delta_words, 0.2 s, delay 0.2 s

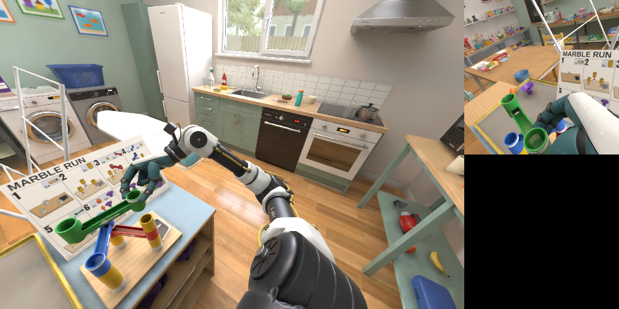R -238 333 280, -14 61 -78, -98 0 18, 29, tips 15 23 124, 23 67 126, 6 67 125, -10 43 56, -22 42 51. Base. Head -57 31. Camera 1419, 3 56 83, 100 -6 0

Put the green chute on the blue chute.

R right 0 close 15t501519495i500490497m500492497r500500500l500500500 B506470500
